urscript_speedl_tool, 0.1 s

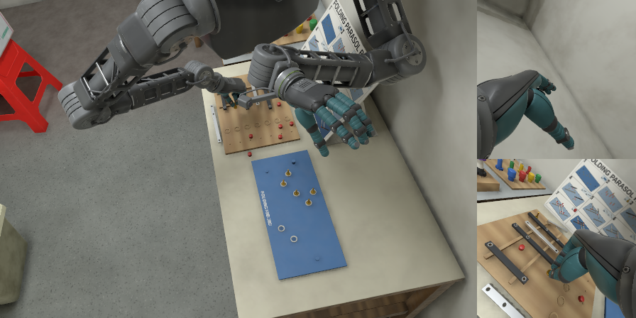R -118 977 920, 0 100 0, 91 0 42, 0, tips 15 35 125, 17 51 125, 6 43 70, -10 40 62. L 113 543 391, 47 55 -69, -31 84 45, 96, tips 15 12 123, 21 -106 124, 4 -106 125, -13 -107 122. Base. Camera 1048, -9 82 57, 99 11 0

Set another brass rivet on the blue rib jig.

speedl(in_tool([-0.066, -0.009, -0.059, 0.00, 0.00, 0.09]), a=5) # right
rq_move(255) # right
set_thumb([0.000, 0.000, 0.000]) # right
set_index([0.000, 0.000, 0.000]) # right
set_middle([0.000, 0.000, 0.000]) # right
set_ring([0.000, 0.000, 0.000]) # right
speedl(in_tool([0.000, 0.000, 0.000, 0.00, 0.00, 0.00]), a=5) # left
rq_move(0) # left
set_thumb([0.000, 0.000, 0.000]) # left
set_index([0.000, 0.000, 0.000]) # left
set_middle([0.000, 0.000, 0.000]) # left
set_ring([0.000, 0.000, 0.000]) # left
set_base([0.000, 0.000, 0.00])
